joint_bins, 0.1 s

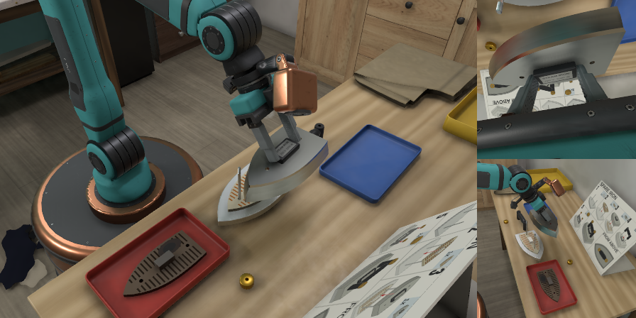R joints -7 -11 113 0 45 0, 654 67 179, 54 6 -84, -11 99 0, 59. Camera 1006 -390 668, -53 51 -68, 70 71 -1

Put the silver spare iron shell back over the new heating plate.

127 123 133 127 129 129 107
